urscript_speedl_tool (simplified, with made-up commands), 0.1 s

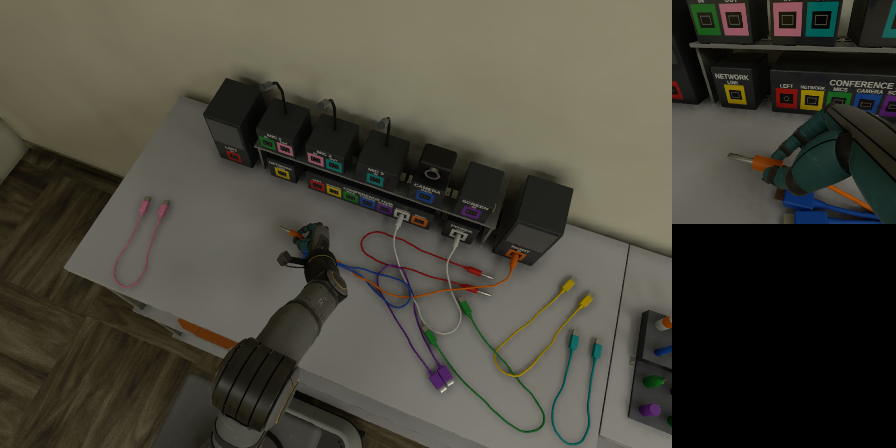R -92 965 424, -60 70 38, 54 0 84, 2, tips 12 28 105, 13 48 106, 5 38 53. Base. Camera 1000, -1 91 42, 100 1 0

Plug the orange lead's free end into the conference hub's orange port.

speedl(in_tool([-0.050, 0.056, -0.177, -0.44, 0.00, 0.55]), a=5)
rq_move(255)
set_thumb([0.000, 0.000, 0.000])
set_index([0.000, 0.000, 0.000])
set_middle([0.000, 0.000, 0.000])
set_base([0.000, 0.000, 0.00])
